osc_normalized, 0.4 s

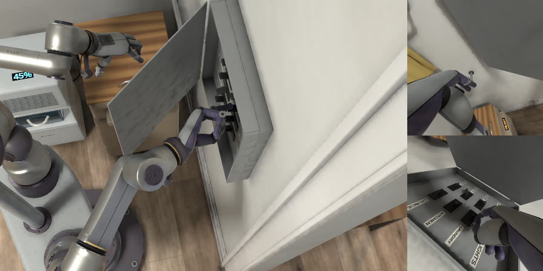R 546 -160 1383, 90 -40 -17, 37 91 -17, 0, tips 36 86 103, 29 124 132, 6 27 83, -11 25 77. L 394 212 1186, 0 0 -100, -100 0 0, 106, tips 17 12 136, 28 -115 137, 6 -116 138, -18 -116 134. Camera 237 -472 2552, 19 27 -94, 89 -46 5

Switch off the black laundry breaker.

[0.001, 0.000, -0.114, 0.000, 0.000, 0.000, 1.00, 0.000, 0.000, 0.000, 0.003, -0.012, 0.006, 0.000, 0.000, 0.000, 0.000, 0.000, 0.000, 0.000, 0.000, 0.000, 0.000, 0.000, 0.000, -1.00, 0.000, 0.000, 0.000, 0.000, 0.000, 0.000, 0.000, 0.000, 0.000, 0.000, 0.000, 0.000]
